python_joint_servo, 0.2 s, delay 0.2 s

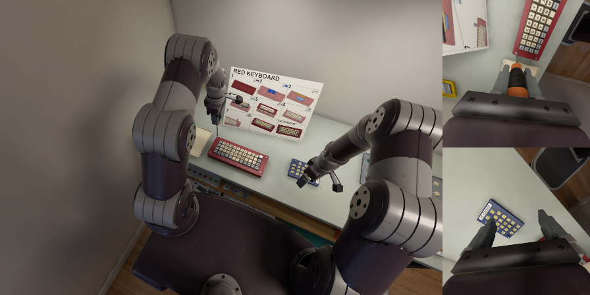R joints -1 41 30 96 1 13 -51, 420 -183 974, -1 0 -100, -78 63 1, 88. L joints 10 35 30 80 0 35 84, 489 265 1056, 0 0 -100, -100 -8 0, 30. Torso joints 892. Base. Head 24 60. Camera 4 27 1751, 45 20 -87, 41 -91 0
right.servo_j([-0.015, 0.717, 0.517, 1.682, 0.010, 0.232, -0.886])
right.gripper.move(0.088)
left.servo_j([0.177, 0.608, 0.522, 1.397, 0.004, 0.612, 1.474])
left.gripper.move(0.030)
torso.move(0.892)
base.move(0.000, 0.000, 0.000)
head.move(0.420, 1.050)

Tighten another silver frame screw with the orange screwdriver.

left.servo_j([0.181, 0.663, 0.534, 1.368, 0.005, 0.577, 1.366])
left.gripper.move(0.000)
